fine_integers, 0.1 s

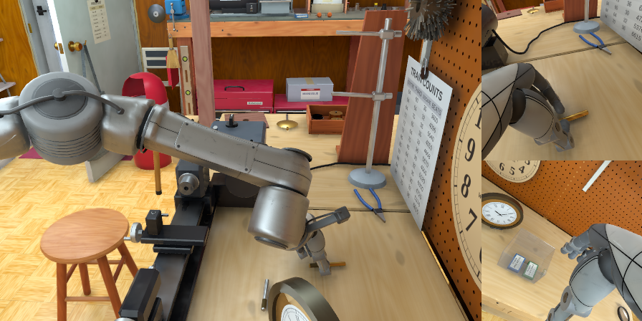R 483 68 1163, 0 0 -100, 100 0 0, 104, tips 9 -10 133, 25 112 135, 7 113 135, -11 113 131. L 787 589 812, 43 7 -90, 20 -98 2, 2, tips 17 -37 122, 19 -64 123, 7 -47 79, -11 -44 71. Camera 739 -8 1328, -16 88 -45, 99 16 -3
48320,6817,116285,-22226,-22199,44,10370,876,-994,13308,2491,11222,13493,654,11266,13535,-1140,11306,13135,78741,58857,81165,-30219,-3188,-7037,249,1746,-3681,12158,1895,-6429,12251,680,-4670,7916,-1112,-4383,7056

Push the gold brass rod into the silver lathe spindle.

48271,6806,116306,-22218,-22206,23,10370,876,-993,13308,2491,11221,13493,654,11266,13535,-1140,11305,13136,78880,59000,80271,-30191,-3181,-7107,30,1738,-3701,12152,1890,-6409,12241,671,-4673,7939,-1017,-4382,7105
